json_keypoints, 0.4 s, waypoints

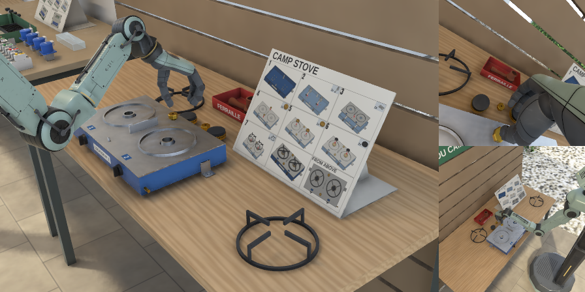R 687 129 939, 0 0 -100, 95 -31 0, 44, tips 19 25 149, 27 87 150, 5 88 150, -16 88 146. Base. Camera -80 -1112 1558, 52 71 -47, 79 -61 -6
{"arm": {"points": [686.9, 129.2, 1058.9, 656.8, 138.4, 938.8, 717.5, 119.0, 939.0], "thumb": [19.5, 24.7, 148.6], "index": [27.1, 87.3, 149.8], "middle": [5.4, 87.6, 149.7], "ring": [-16.1, 87.6, 145.6]}, "base": [0.0, 0.0, 0.000]}

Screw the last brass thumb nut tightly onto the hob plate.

{"arm": {"points": [718.3, 120.1, 1054.5, 687.1, 114.3, 934.5, 749.7, 125.8, 934.5], "thumb": [19.0, 24.4, 148.6], "index": [27.2, 87.4, 149.9], "middle": [5.4, 87.5, 149.7], "ring": [-16.6, 87.9, 145.6]}}
